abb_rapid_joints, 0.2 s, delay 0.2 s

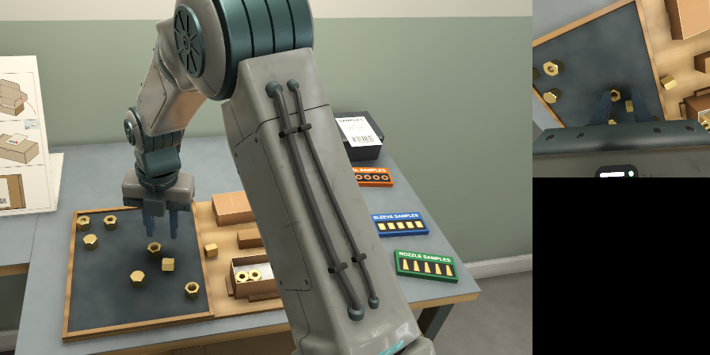R joints -16 42 0 99 0 39 33, 568 148 867, -1 0 -100, -29 -96 0, 31. Torso joints 535. Base. Camera -36 171 1509, 72 -25 -65, -25 -96 9
MoveAbsJ [-16.3,42.2,-0.2,99.4,0.2,38.8,32.8], vmax, fine, tool0;
g_MoveTo 31.2;
Set_torso [534.7];
Set_base [0.0,0.0,0.0];

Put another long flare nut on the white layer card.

MoveAbsJ [-22.7,52.1,-2.5,79.6,2.7,48.2,44.3], vmax, fine, tool0;
Set_base [0.1,0.0,0.0];
